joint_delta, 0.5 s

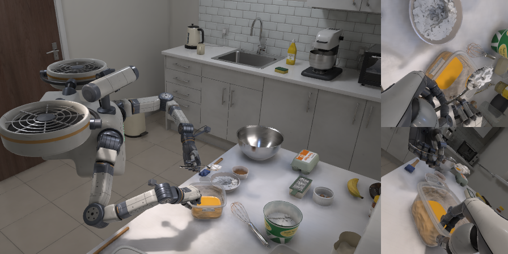R joints -18 48 33 117 88 -69 -36, 382 -297 74, 24 19 -95, 75 58 30, 6, tips 15 39 124, 23 61 124, 6 58 124, -10 42 56, -22 42 51. L joints 89 26 -100 101 103 -27 139, 415 -156 158, -13 -99 -1, -30 3 95, 0, tips 18 -39 105, 19 -50 107, 7 -45 62, -10 -43 56, -22 -42 51. Torso joints 464. Camera 235 -1384 975, 11 89 -44, 99 -12 1

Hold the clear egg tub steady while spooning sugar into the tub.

R500502501501500499502494t499511496i499496499m500494497r500500500l500500500 L565386436520395560769500t500491495i502509494m500500500r500500500l500500500
